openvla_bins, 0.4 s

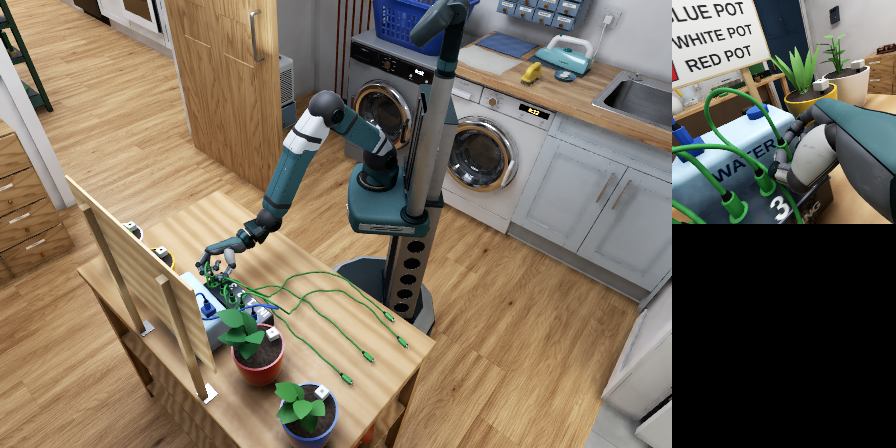R -343 155 1214, -18 93 -30, -98 -20 -1, 3, tips 18 33 106, 18 59 108, 7 45 64. Base. Camera 1038, 4 -73 -69

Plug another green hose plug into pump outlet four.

128 131 132 130 130 127 0 128 128 128 128 128 128 128 128 128 128 128 128
